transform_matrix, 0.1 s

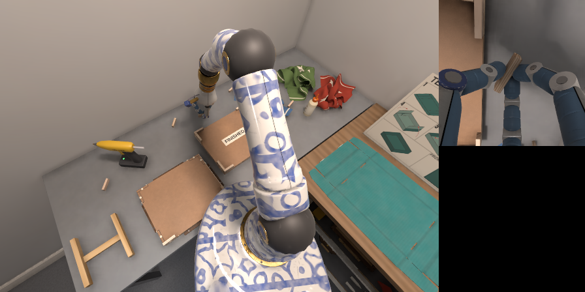R 572 158 72, 0 16 -99, 99 12 2, 6, tips 0 -16 146, 8 5 145, -7 4 145. Base. Head -6 60. Camera 6 144 765, 49 -5 -87, -10 -100 0
matrix: -0.126 0.992 0.001 0.572 0.980 0.124 0.158 0.158 0.156 0.021 -0.987 0.072; gripper: 0.006; thumb: 0.000 -0.016 0.146; index: 0.008 0.005 0.145; middle: -0.007 0.004 0.145
base: 0.000 0.000 0.000
head: -0.099 1.052

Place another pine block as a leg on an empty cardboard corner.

matrix: -0.271 0.960 -0.067 0.507 0.950 0.278 0.140 0.174 0.153 -0.026 -0.988 0.077; gripper: 0.000; thumb: 0.000 -0.010 0.144; index: 0.008 0.001 0.144; middle: -0.006 -0.001 0.144
